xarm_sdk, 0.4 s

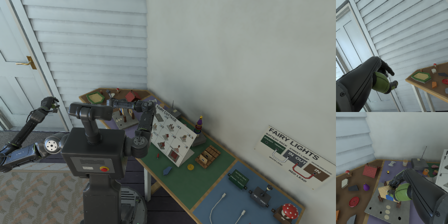R 606 6 1003, 49 30 -82, 53 -85 1, 0, tips 14 41 125, 23 55 126, 5 55 125, -10 43 56, -22 42 51. L 447 413 1125, 66 -13 -74, -74 -27 -62, 7, tips 15 -31 124, 15 -63 126, 6 -43 74, -10 -40 66, -22 -39 59. Base. Camera -571 -314 2102, 71 -5 -70, 1 -100 7
right.set_servo_cartesian([605.6, 6.4, 1003.2, 179.3, -35.0, 32.4])
right.set_gripper_position(0)
right.move_thumb(13.6, 40.5, 124.5)
right.move_index(22.7, 54.6, 125.7)
right.move_middle(5.2, 55.3, 125.2)
right.move_ring(-10.3, 43.2, 55.9)
right.move_little(-22.1, 42.1, 50.7)
left.set_servo_cartesian([446.9, 413.2, 1125.4, -140.2, -16.0, -82.9])
left.set_gripper_position(65)
left.move_thumb(15.2, -30.8, 124.0)
left.move_index(15.5, -63.0, 125.7)
left.move_middle(6.3, -43.2, 74.1)
left.move_ring(-10.0, -40.1, 66.2)
left.move_little(-21.7, -39.1, 59.3)
base.move(0.0, 0.0, 0.0)

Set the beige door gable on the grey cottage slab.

right.set_servo_cartesian([611.4, 2.3, 994.3, 179.3, -34.8, 30.6])
right.set_gripper_position(3)
right.move_thumb(16.4, 62.6, 115.5)
right.move_index(20.8, 42.6, 120.6)
right.move_middle(5.3, 44.8, 119.7)
right.move_ring(-10.7, 42.7, 55.7)
right.move_little(-21.7, 42.1, 50.6)
left.set_servo_cartesian([446.8, 413.3, 1125.3, -140.1, -16.0, -82.9])
left.set_gripper_position(61)
left.move_thumb(15.3, -30.6, 123.8)
left.move_index(15.9, -63.5, 124.8)
left.move_middle(6.3, -43.2, 74.2)
left.move_ring(-10.0, -40.2, 66.4)
left.move_little(-21.4, -38.8, 58.7)
base.move(0.0, -0.1, 0.0)
